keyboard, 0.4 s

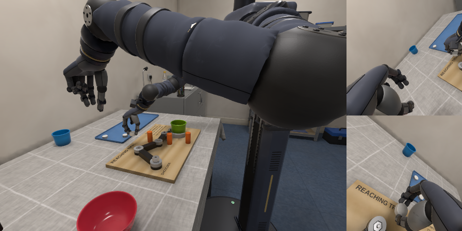R -205 334 752, -1 100 0, -92 0 39, 24, tips 15 26 124, 24 64 125, 5 66 126, -10 43 56, -22 42 51. L -211 110 439, -11 99 9, 78 14 -62, 35, tips 15 -21 125, 24 -72 126, 6 -72 126, -10 -40 66, -21 -39 60. Base. Camera 1185, -1 32 95, 100 2 0

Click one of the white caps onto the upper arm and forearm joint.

R> d26 r11 s27 x15
